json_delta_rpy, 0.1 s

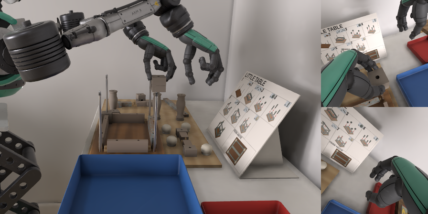R 544 -435 306, 2 0 -100, 94 -33 2, 31, tips 15 24 124, 24 70 125, 6 70 126, -10 40 66, -21 39 59. L 503 -264 287, -16 -41 -90, -93 36 0, 37, tips 17 -20 126, 21 -72 127, 4 -71 126, -10 -40 66, -22 -39 60. Base. Camera 80 -1121 459, 43 86 -27, 90 -44 4

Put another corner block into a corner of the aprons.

{"left": {"position": {"x": 0.0, "y": 1.1, "z": -2.0}, "rotation": {"roll": -0.4, "pitch": -0.3, "yaw": -1.0}, "grip": 0.23}}
